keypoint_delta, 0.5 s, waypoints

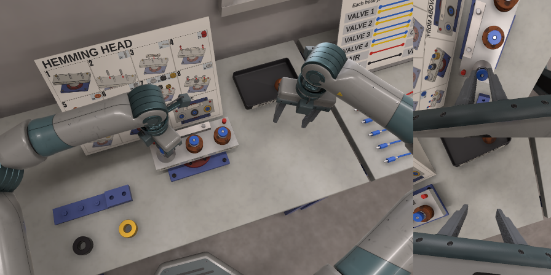R 241 776 372, 0 100 0, 98 0 -21, 70. L -115 812 299, 1 100 0, 69 0 -73, 27. Base. Camera 959, 0 93 38, 100 0 0

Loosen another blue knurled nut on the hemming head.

R499500500501500500501500500 L500501499449501498547500504
